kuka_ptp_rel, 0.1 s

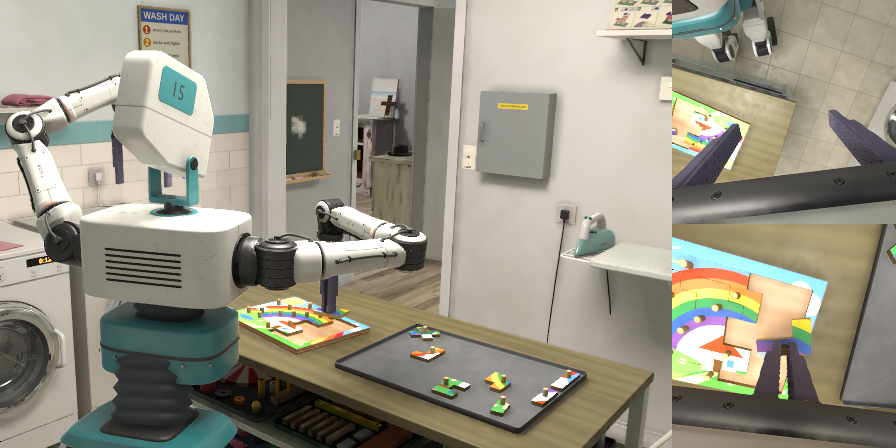R joints 89 53 -82 107 -88 98 82, 442 -246 86, -1 0 -100, -47 -88 0, 10. L joints 157 39 -117 87 139 -112 46, 356 236 406, 0 0 -100, 0 100 0, 128. Torso joints 323. Base. Camera -1274 -708 697, 95 25 -21, 26 -97 2

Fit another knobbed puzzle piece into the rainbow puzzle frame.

R: PTP_REL {A1 -0.04, A2 -2.90, A3 -0.22, A4 -2.38, A5 -0.35, A6 -0.04, A7 4.23}
R: GRIP(0.3)
